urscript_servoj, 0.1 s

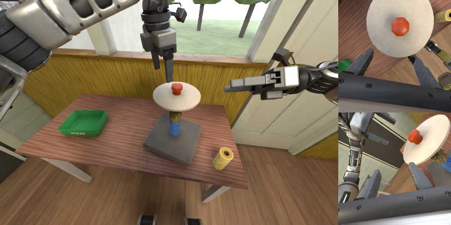R joints 56 71 -52 107 -29 57 -26, 422 -160 425, 9 97 -21, 70 -21 -68, 60. L joints 103 19 -78 80 -83 103 5, 484 48 436, 10 -6 -99, -85 -52 -5, 85. Torso joints 425. Base. Head 3 44. Camera 122 5 601, 71 4 -70, 6 -100 0
servoj([0.9840, 1.2313, -0.8997, 1.8676, -0.5118, 0.9864, -0.4624]) # right
rq_move(117) # right
servoj([1.8044, 0.3253, -1.3549, 1.4007, -1.4564, 1.7916, 0.0853]) # left
rq_move(58) # left
set_torso([0.425])
set_base([0.000, 0.000, 0.0000])
set_head([0.0606, 0.7749])

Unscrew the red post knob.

servoj([0.9243, 1.2285, -0.9203, 1.8676, -0.4522, 0.9155, -0.4245]) # right
servoj([1.8421, 0.1353, -1.4449, 1.1076, -1.4084, 1.8058, -0.0786]) # left
set_torso([0.424])
set_base([0.000, 0.000, -0.0005])
set_head([0.0636, 0.7732])
